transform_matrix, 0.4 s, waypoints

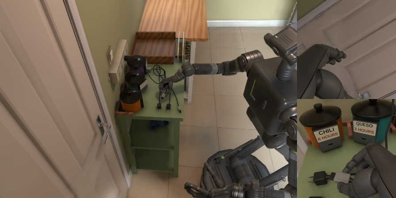R 464 -378 907, 41 53 -74, 79 -62 0, 8, tips 15 30 125, 15 62 126, 7 45 62, -10 43 56, -22 42 51. L 476 300 1141, 55 -82 16, -83 -56 -2, 96, tips 15 12 123, 21 -106 124, 4 -106 125, -13 -107 122, -28 -104 102. Base. Camera 675 698 2056, -7 -68 -73, -98 18 -7
right matrix: 0.461 0.785 0.413 0.464 0.580 -0.619 0.529 -0.378 0.672 -0.004 -0.741 0.907; gripper: 0.008; thumb: 0.015 0.030 0.125; index: 0.015 0.062 0.126; middle: 0.007 0.045 0.062; ring: -0.010 0.043 0.056; little: -0.022 0.042 0.051
left matrix: -0.109 -0.826 0.553 0.476 0.121 -0.564 -0.817 0.300 0.987 -0.022 0.161 1.141; gripper: 0.096; thumb: 0.015 0.012 0.123; index: 0.021 -0.106 0.124; middle: 0.004 -0.106 0.125; ring: -0.013 -0.107 0.122; little: -0.028 -0.104 0.102
base: 0.000 0.000 0.000

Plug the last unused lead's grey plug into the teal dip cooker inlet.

right matrix: 0.628 0.541 0.559 0.477 0.397 -0.841 0.367 -0.387 0.669 -0.009 -0.743 0.913; gripper: 0.000; thumb: 0.016 0.044 0.121; index: 0.017 0.048 0.122; little: -0.022 0.042 0.050
left matrix: -0.110 -0.826 0.553 0.476 0.121 -0.564 -0.817 0.300 0.987 -0.023 0.162 1.141
